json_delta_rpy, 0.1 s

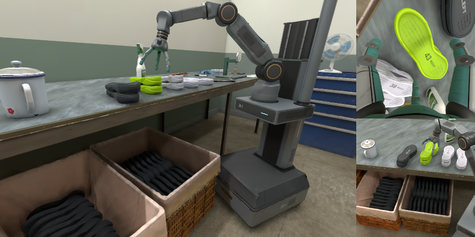R 663 -245 918, 26 5 -96, 58 -80 12, 142, tips 0 -82 147, 72 41 146, -72 41 147. Camera 991 733 979, -41 -85 -33, -90 43 3

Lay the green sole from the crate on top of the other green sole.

{"arm": {"position": {"x": -9.6, "y": 11.4, "z": 9.3}, "rotation": {"roll": -1.1, "pitch": -3.0, "yaw": 0.0}}}
